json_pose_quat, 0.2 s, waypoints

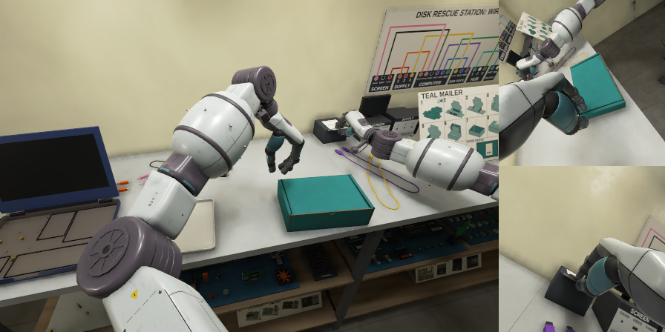R 1111 -258 88, 77 2 -64, 64 2 77, 0, tips 21 48 153, 29 67 155, 6 68 154. L 801 127 161, -2 21 -98, -6 98 21, 15, tips 21 -41 153, 30 -76 155, 6 -76 155. Base. Camera 249 325 586, 80 -16 -58, -21 -98 -2
{"right": {"position": [1.111, -0.258, 0.088], "rotation": [0.297, 0.631, 0.649, 0.305], "gripper": 0.000, "thumb": [0.021, 0.048, 0.153], "index": [0.029, 0.067, 0.155], "middle": [0.006, 0.068, 0.154]}, "left": {"position": [0.801, 0.127, 0.161], "rotation": [0.006, 0.029, -0.994, -0.104], "gripper": 0.015, "thumb": [0.021, -0.041, 0.153], "index": [0.030, -0.076, 0.155], "middle": [0.006, -0.076, 0.155]}, "base": [0.000, 0.000, 0.000]}

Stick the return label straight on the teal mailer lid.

{"right": {"position": [1.107, -0.258, 0.102], "rotation": [0.293, 0.634, 0.650, 0.300], "thumb": [0.023, 0.056, 0.151], "index": [0.029, 0.061, 0.153], "middle": [0.006, 0.065, 0.153]}, "left": {"rotation": [0.005, 0.033, -0.994, -0.102], "thumb": [0.021, -0.040, 0.153], "index": [0.030, -0.075, 0.154]}, "base": [0.000, 0.000, -0.001]}
